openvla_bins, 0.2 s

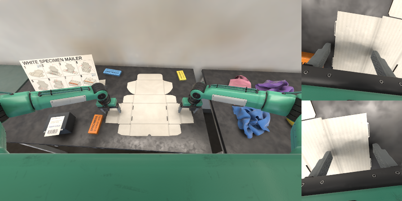R 241 70 772, -5 58 81, 100 3 4, 90. L -256 72 772, 6 57 82, 100 -4 -4, 90. Base. Head 0 55. Camera 1498, 0 -57 -82

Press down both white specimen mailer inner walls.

128 131 133 128 128 128 209 129 132 133 128 128 128 209 128 128 128 128 128
